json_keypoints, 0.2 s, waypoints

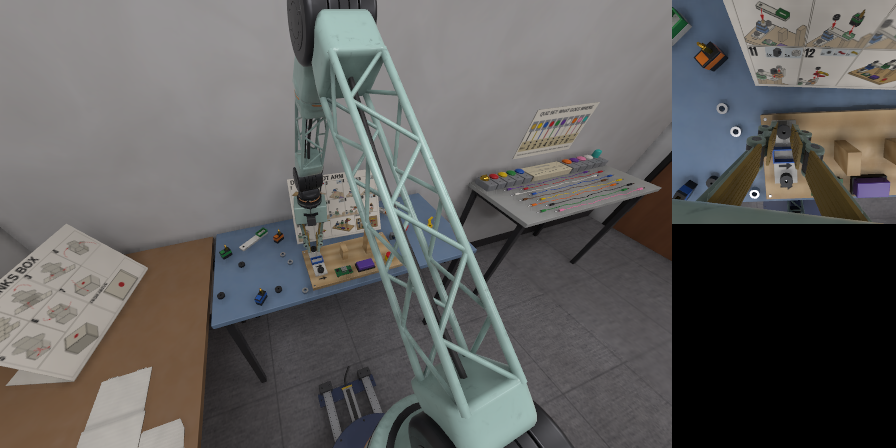R 774 52 64, 0 0 -100, -18 -98 0, 26. Base. Camera 60 184 826, 71 -23 -66, -31 -95 0
{"arm": {"points": [773.8, 51.5, 184.2, 777.8, 74.5, 64.2, 769.7, 29.4, 64.1]}, "base": [0.0, 0.0, 0.000]}

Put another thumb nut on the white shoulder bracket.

{"arm": {"points": [774.0, 50.9, 175.4, 776.0, 61.5, 55.4, 772.4, 41.8, 55.3]}}
